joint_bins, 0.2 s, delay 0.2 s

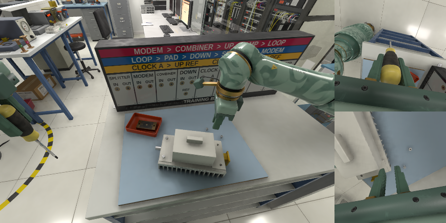R joints 89 49 -74 115 -135 124 132, 444 -214 142, -1 1 -100, 94 -35 -1, 20. L joints 159 57 -135 119 152 -102 173, 394 290 265, 0 0 -100, 100 4 0, 29. Torso joints 303. Base. Head -7 44. Camera 161 -10 492, 71 -9 -70, -12 -99 0

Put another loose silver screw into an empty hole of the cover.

115 134 125 119 125 110 116 45 128 128 128 128 128 128 128 0 128 128 128 128 128 128
